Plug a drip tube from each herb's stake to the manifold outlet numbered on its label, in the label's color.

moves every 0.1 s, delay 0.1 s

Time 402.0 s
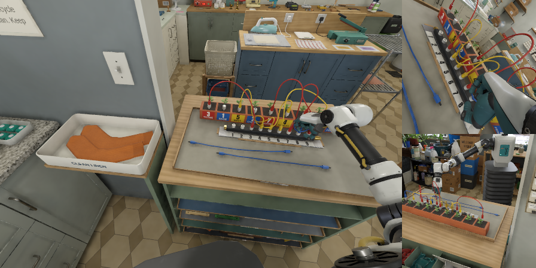C546 R609635380509599507461497592011t517529606i517566608m507544574r490540566l478540559e606593276 E487545

R484509491500516482500
R483510491501516479500
R484511492501516478500
R485514492501516478500
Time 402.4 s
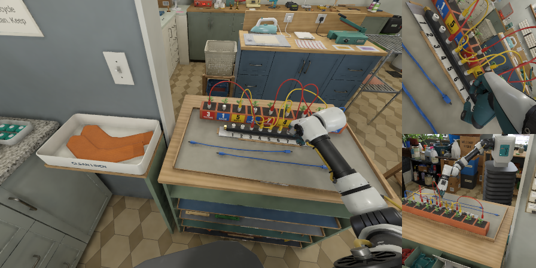C546 R602640376527596497487507599011t517529606i517566608m507544574r490540566l478540559e596606275 E487545

R486517493501515480500
R490519495500510485500
R494518497500505491500
R498510498500502496500
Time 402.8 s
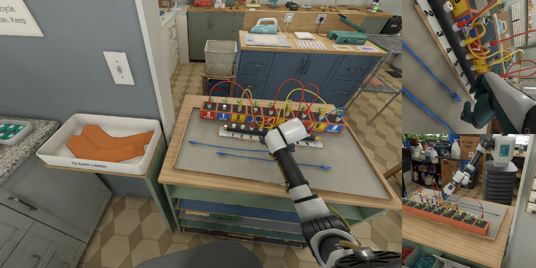C546 R598647373551586490510506599011t517529606i517566608m507544574r490540566l478540559e575621276 E487545

R500503498
hold
hold
hold
